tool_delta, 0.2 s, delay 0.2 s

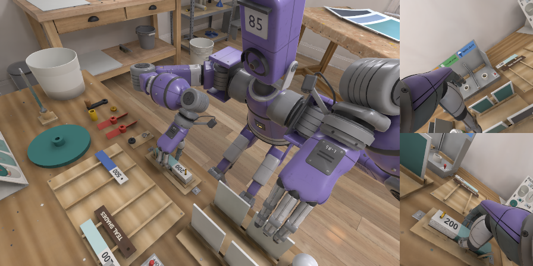R -55 590 450, -2 100 -2, -71 -2 -70, 26, tips 16 26 124, 24 67 125, 7 68 125, -10 43 55. L 163 333 179, 0 100 0, 69 0 72, 96, tips 15 12 123, 21 -106 124, 4 -106 125, -13 -107 122. Base. Camera 632, 5 71 71, 100 -7 0

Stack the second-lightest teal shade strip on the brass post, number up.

R502509475500500500506t500497500i500503500m500503500r500500500 L500500500 B500500500
